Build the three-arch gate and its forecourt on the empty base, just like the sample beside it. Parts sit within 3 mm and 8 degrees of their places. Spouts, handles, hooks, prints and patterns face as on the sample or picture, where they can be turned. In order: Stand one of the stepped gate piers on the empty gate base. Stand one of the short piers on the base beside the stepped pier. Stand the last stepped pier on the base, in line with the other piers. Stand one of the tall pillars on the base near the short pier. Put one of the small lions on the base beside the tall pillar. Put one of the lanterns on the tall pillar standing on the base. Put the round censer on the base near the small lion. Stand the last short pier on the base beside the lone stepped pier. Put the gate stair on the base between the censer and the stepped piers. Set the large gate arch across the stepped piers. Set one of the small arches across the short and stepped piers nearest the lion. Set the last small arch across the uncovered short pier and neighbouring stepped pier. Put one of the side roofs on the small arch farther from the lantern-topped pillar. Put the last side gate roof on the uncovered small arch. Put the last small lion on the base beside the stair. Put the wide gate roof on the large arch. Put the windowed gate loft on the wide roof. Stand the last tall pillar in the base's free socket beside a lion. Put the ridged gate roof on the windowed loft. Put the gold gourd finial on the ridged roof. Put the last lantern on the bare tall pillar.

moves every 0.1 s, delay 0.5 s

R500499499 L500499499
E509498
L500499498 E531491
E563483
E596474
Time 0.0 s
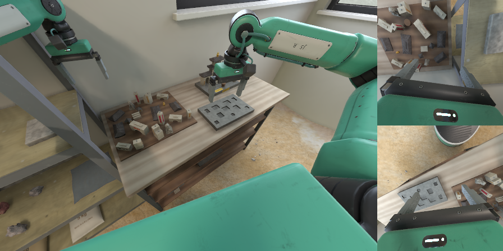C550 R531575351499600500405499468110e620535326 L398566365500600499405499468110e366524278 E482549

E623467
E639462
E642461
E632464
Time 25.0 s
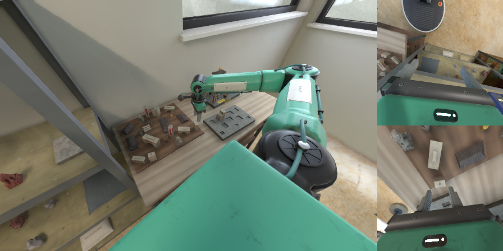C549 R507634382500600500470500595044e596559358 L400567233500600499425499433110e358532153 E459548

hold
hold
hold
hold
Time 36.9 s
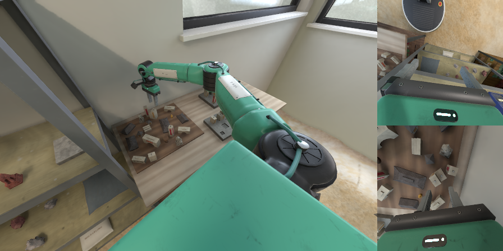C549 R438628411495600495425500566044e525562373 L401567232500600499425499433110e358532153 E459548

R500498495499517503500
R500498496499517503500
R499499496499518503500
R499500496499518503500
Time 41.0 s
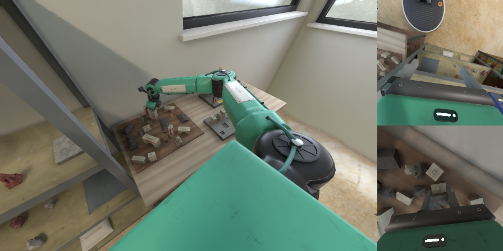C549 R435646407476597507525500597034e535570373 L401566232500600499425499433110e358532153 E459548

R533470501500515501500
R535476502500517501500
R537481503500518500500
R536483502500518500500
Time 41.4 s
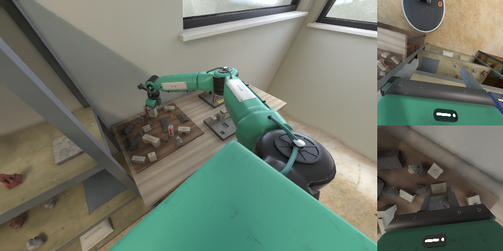C549 R438638407477597507528500596034e539566373 L401567232500600499425499433110e358532153 E459548

R537485501500518500500
R537486502500518500500
R537488502500518500500
R536489502500518500500
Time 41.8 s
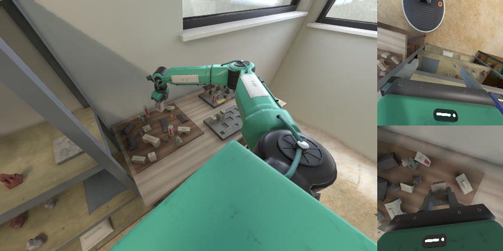C549 R453627408478597513551500586034e553560373 L401567232500600499425499433110e358532153 E459548

R536490501500518500500
R535491501500518500500
R536492501499518500500
R536492501500518500500e521496492
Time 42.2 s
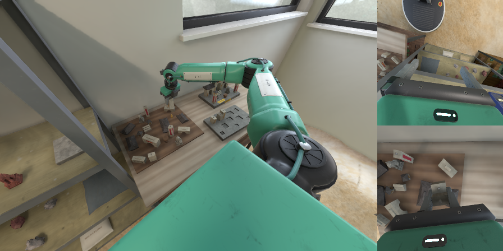C549 R467622409482597518571500571034e564558371 L401567232500600499425499433110e358532153 E459548

R536492501500518499500e520496491
R535493501500518500500e520498489
R535494501500518500500e520499489
R536495500500518500500e519499489
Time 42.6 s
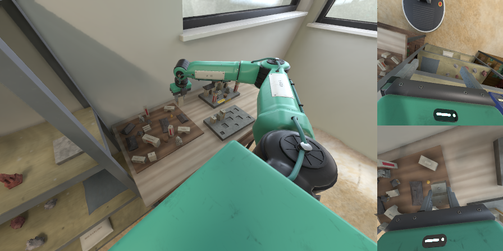C549 R485619411488597522589501545034e579557366 L400567232500600499425499433110e358532153 E459548

R536495501500519500500
R536496501500518500500
R535497500500518500500
R536497500500518499500
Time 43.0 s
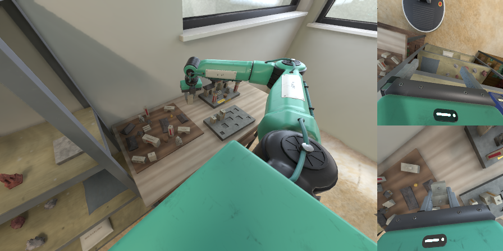C549 R500617412495597524598501519034e589556361 L400567232500600499425499433110e357532153 E459548

R536497500500518499500
R536498500500518500500
R537500500501518500500
R537501500501518500500
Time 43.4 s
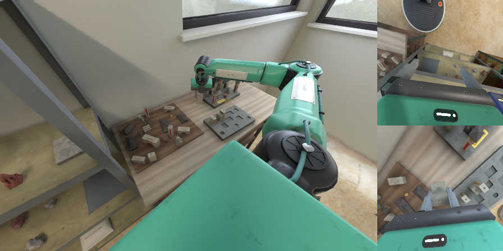C549 R516616413502597524600501490034e598556356 L400567232500600499425499433110e357532153 E459548

R537502500500518500500
R537504500500518500500
R537506500500518500500
R537508499500518500500
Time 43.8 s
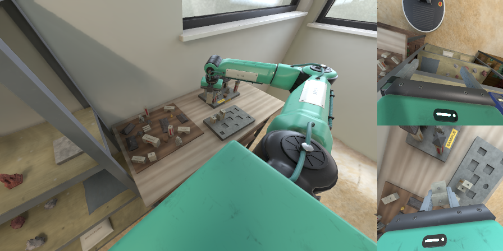C549 R533616414508597523593501463034e606556349 L400567233500600499425499433110e357532153 E459548

R537512499500518500500
R535516499500517499500
R529521499500515499500
R522524500500512500500
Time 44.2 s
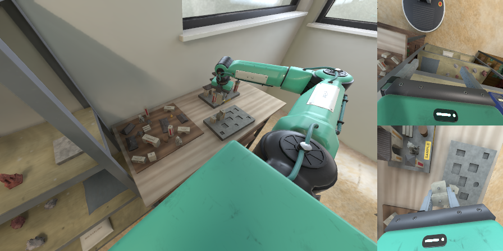C549 R549619414514597519579501439034e613556343 L400567233500600499425499433110e357532153 E459548

R514524499500507500500
R506522498
R501516498
R500509499
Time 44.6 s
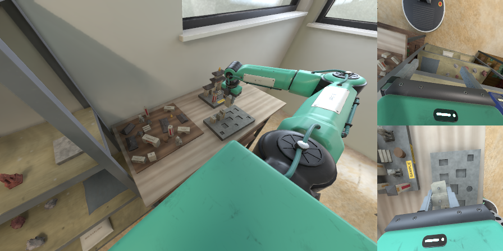C549 R564627415519597515560500420034e616556339 L400567233500600499425499433110e357532153 E459548

R500503499
hold
R499497498
hold
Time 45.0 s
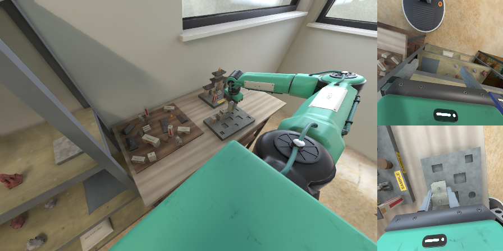C549 R568638415520597513555500417034e616557339 L400567233500600499425499433110e357532153 E459548

hold
hold
R499496498
hold
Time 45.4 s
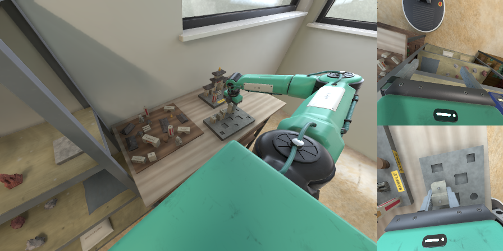C549 R568639415520597513555500417034e616557340 L400567233500600499425499433110e357532153 E459548

R499497498
hold
hold
hold
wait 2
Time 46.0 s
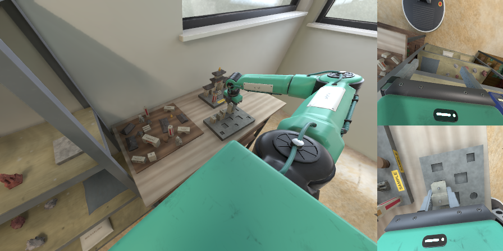C549 R568639415520597513555500417034e616557340 L400567233500600499425499433110e357532153 E459548

hold
R500498499
R500501498
R500503498
R499503498
R499503499
R500503499
R500503498500501500500
R500503498
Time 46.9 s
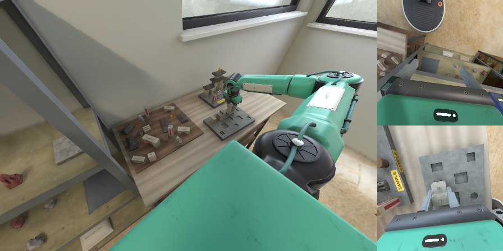C549 R568640415520597513555500417034e615557340 L400567233500600499425499433110e357532153 E459548

R500502498
R500501499
hold
hold
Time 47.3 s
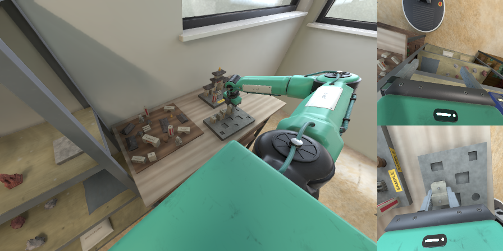C549 R568643415520597513555500416034e615557341 L400567233500600499425499433110e357532153 E459548

hold
hold
R500500499500500500510
hold
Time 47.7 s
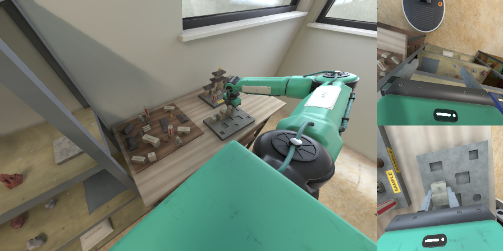C549 R568644415520597513555500416034e614557341 L400567233500600499425499433110e357532153 E459548

hold
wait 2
R500498498
hold
hold
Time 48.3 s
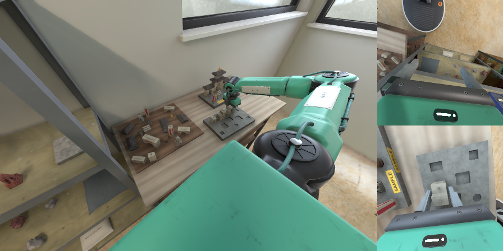C549 R568645415520597513555500416044e614557342 L400567233500600499425499433110e357532153 E459548

hold
R500487499
R500475499
R499466498
R495463495500499500500
R481465490500496501500e502502498
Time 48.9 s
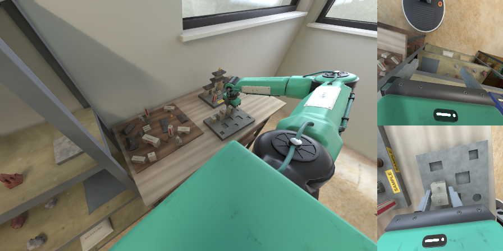C549 R568644415520597513555500416044e614557341 L400567233500600499425499433110e357532153 E459548

R466471484499493502488
R457477479498491502500
R453482477498490502500
R451487476497489503500
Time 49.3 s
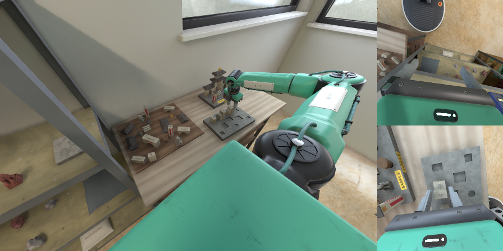C549 R567631414520597513555500417044e617556339 L400567233500600499425499433110e357532153 E459548

R450489475497488503500
R450491475497488503500e481498519
R450493476497488503500e478495521 Le500498500
R450495475497488502500
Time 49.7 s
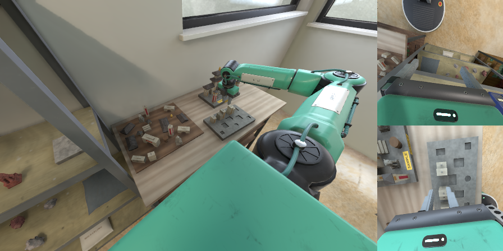C549 R549620406515598514566500425032e615556341 L400566233500600499425499433110e357532154 E459548

R449495475497487502500
R450497475496487503500
R451499475496488503500
R450500475497488502500
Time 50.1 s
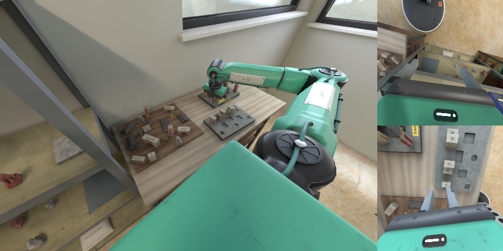C548 R527618395509599511578500438032e607556349 L400567233500600499425499433110e357532153 E459548

R450501475497488502500e460497522 Le500500502
R451504475497488502500
R452506476497489502500
R456511477496490501500
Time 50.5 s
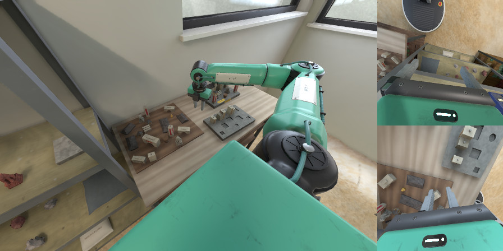C549 R507616386504600508588500452032e597556357 L400567233500600499425499433110e357532153 E459548

R462514481497492501500
R473518486499495501500
R485520492500498501500
R495517496
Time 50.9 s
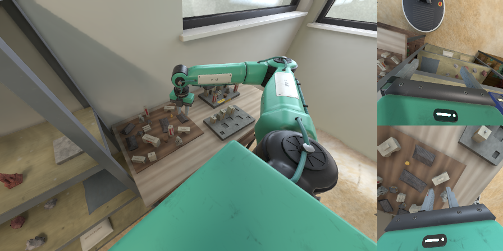C549 R482618374501600503596500471032e576556368 L400567233500600499425499433110e358532153 E459548

R500511499e495500501
R501505499e498500500
Re500502500
hold
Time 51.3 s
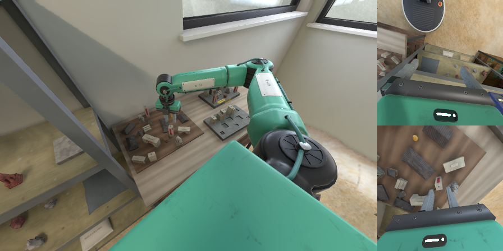C549 R470625367500600500598500479032e564558371 L401567232500600499425499433110e358532153 E459548

hold
hold
hold
R502500500
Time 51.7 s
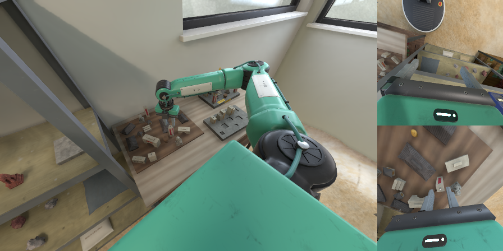C548 R469630367500600500598500479032e562561372 L400568232500600499425499433110e358533153 E459548

hold
hold
R501499500
hold
hold
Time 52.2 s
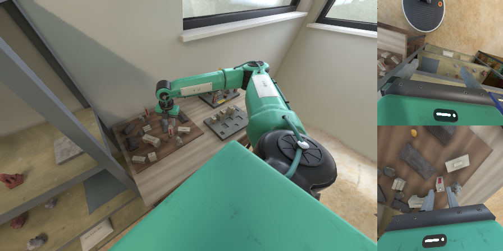C549 R469630367500600500598501479032e562561372 L400567232500600499425499433110e358532153 E459548

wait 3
R500505499
R500512499
R501517499
R501519499
R501517499
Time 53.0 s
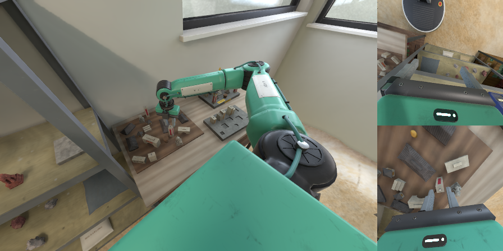C549 R470630367500600500598500479032e563561372 L400567232500600499425499433110e358532153 E459548

R500512499
R500507499
R501503500
hold
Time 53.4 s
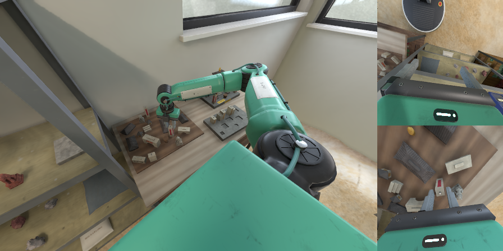C549 R470636367500600500598500479032e562563372 L400567232500600499425499433110e358532153 E459548

hold
R500499499500500500468
hold
hold
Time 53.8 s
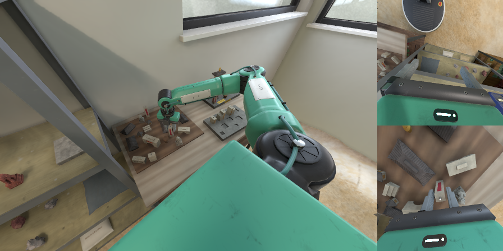C549 R470641367500600500598500479032e561565372 L400567232500600499425499433110e358532153 E459548

hold
hold
hold
R502488499
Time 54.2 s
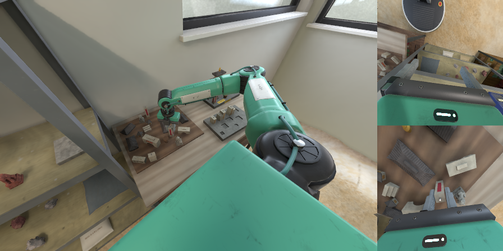C549 R469641367500600500598500479021e561565372 L400567232500600499425499433110e358532153 E459548

R505475499500499500500e505488500
R516466500500495500500e518485497
R529463500500490500500e529484493
R541468500499487500500
R549475500499485500500
R553482501500484500500
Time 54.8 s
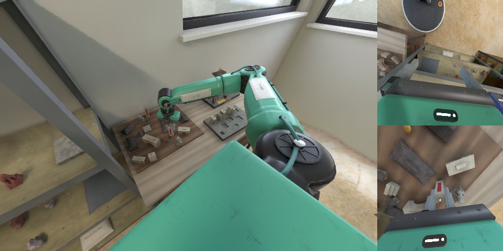C549 R470636367500600500598500480021e563563371 L400567232500600499425499433110e358532153 E459548

R554487501500484499500
R554492501500485499500
R554496501500484500500
R555499500500484500500
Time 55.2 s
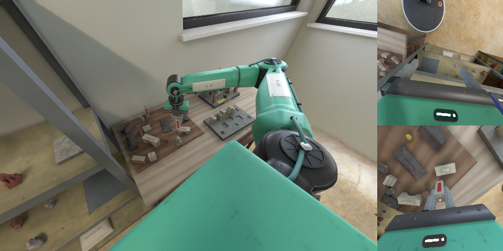C549 R487622368499600500600501498021e581557366 L400566232500600499425500433110e358532153 E459548

R555501500500484499500
R554505501500485499500
R552510501500485500500
R547515500500486500500
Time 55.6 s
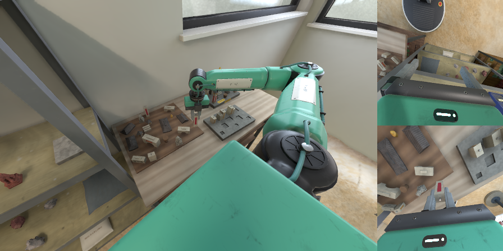C549 R511618369499600500597501523021e603556352 L400566233500600499425499433110e357532153 E459548

R540519500500488500500e521500470
R526523500500493500500e512501483
R513523500e503500496
R504518500e499499502
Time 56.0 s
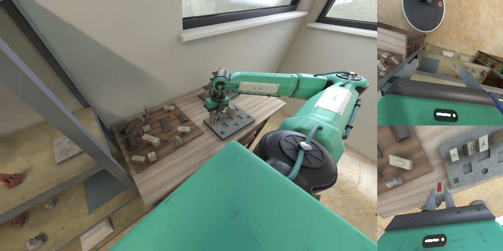C548 R534621370499600500589501545021e621556334 L400566233500600499425499433110e357532153 E459548

R501511499501499500500e499500503
R500504498e499500502
Re499501501
hold
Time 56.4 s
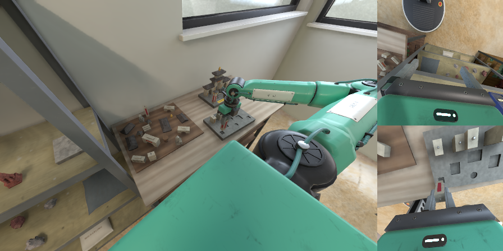C548 R546629370499600499584501555021e626556325 L400566233500600499425499433110e357532154 E459548

hold
hold
hold
R500499499
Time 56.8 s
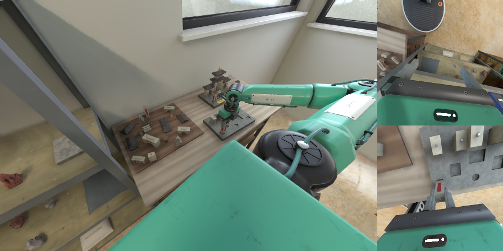C548 R547634370499600500583500556021e626556326 L400567233500600499425499433110e357532153 E459548

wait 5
R500500499
R500502499500501500500
R500504499
R501505499
R501505499
R500504499
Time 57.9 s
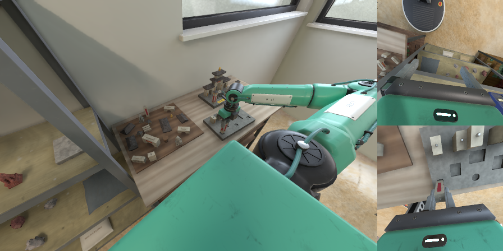C548 R547634370499600500583500556021e626556326 L400566233500600499425499433110e357532154 E459548

R500504499
R500504499
R500502499
R500501499
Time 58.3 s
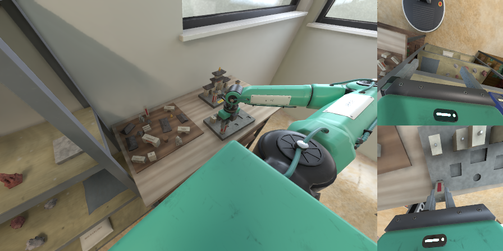C548 R547637370499600500584500555021e626556326 L400566233500600499425499433110e357532153 E459548

hold
hold
hold
R500499499
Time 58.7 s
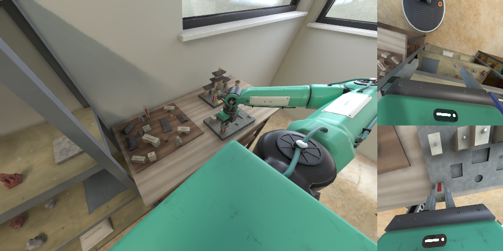C548 R547639371499600500584500555021e625556327 L400566233500600499425499433110e357532154 E459548

hold
hold
hold
R501499499500500500511
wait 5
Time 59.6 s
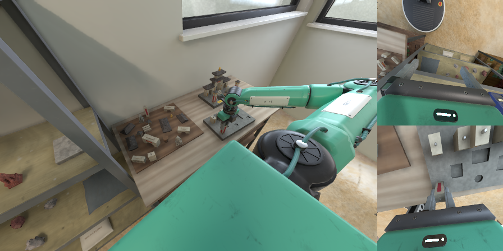C548 R547639371500600500584500555032e625556327 L400566233500600499425499433110e357532154 E459548

R500489499
R499478498
R496470497
R490466496500501500512
R475469493500503500500
R461476490500504500500
R453485488500505500500
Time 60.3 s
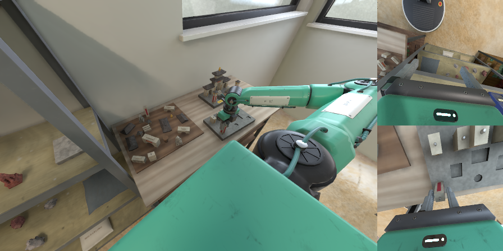C549 R547637371500600500584500555032e626556326 L400566233500600499425499433110e357532153 E459548

R450491487500505500500
R450496486500505500500
R449499486500506500500
R450503486500506500500e455501540
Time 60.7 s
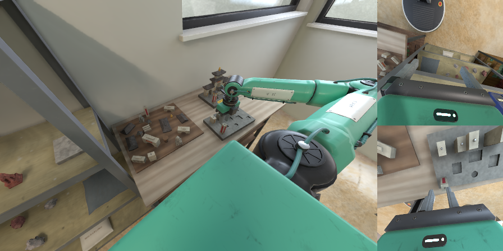C548 R539622368499600500585501552032e622556332 L400566233500600499425499433110e357532154 E459548

R450506487500505500500e452501537
R451510487500505501500e449501533
R453514488500505501500
R459518489500505501500
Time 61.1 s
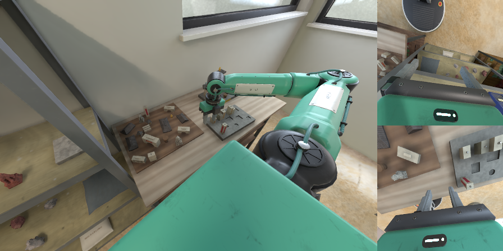C548 R517619363500600500589500545044e606557350 L400566233500600499425499433110e357532153 E459548

R467522490500504500500
R479523494500502500500
R490522497
R497516498
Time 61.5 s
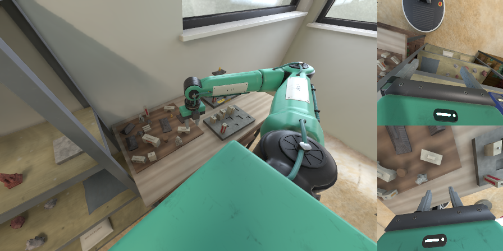C549 R494623357500600500593500538044e585557364 L400566233500600499425499433110e357532153 E459548

R500510499
R501505500
R501501499
hold
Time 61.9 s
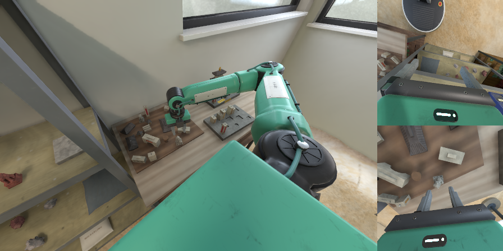C549 R482633354500600500594500533044e572562369 L400566232500600499425499433110e358532153 E459548

hold
hold
hold
hold
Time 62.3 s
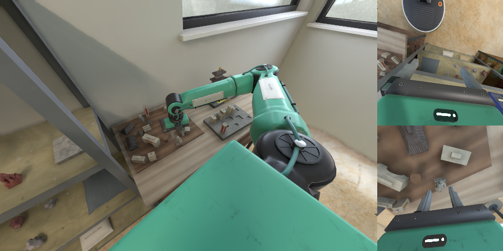C549 R481637353500600500594500533044e571563369 L400566232500600499425499433110e358532153 E459548

R502499500
hold
hold
hold
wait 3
